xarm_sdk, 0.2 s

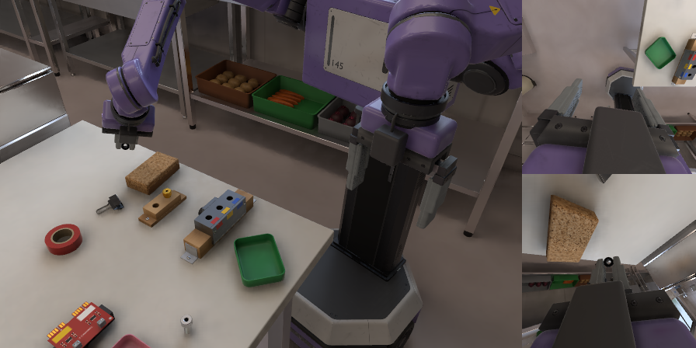R 578 -275 86, -8 -54 -84, 82 -51 25, 17. L 507 297 238, 0 0 -100, 0 -100 0, 94. Camera 926 475 608, -56 -55 -62, -70 71 0
right.set_servo_cartesian([578.2, -275.3, 86.2, 163.2, 28.9, 49.7])
right.set_gripper_position(151)
left.set_servo_cartesian([507.5, 297.2, 238.2, -180.0, 0.0, 0.1])
left.set_gripper_position(850)

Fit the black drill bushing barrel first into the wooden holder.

right.set_servo_cartesian([588.6, -226.0, 85.4, 158.2, 5.5, 38.5])
right.set_gripper_position(0)
left.set_servo_cartesian([507.5, 297.1, 238.2, -180.0, 0.0, 0.1])
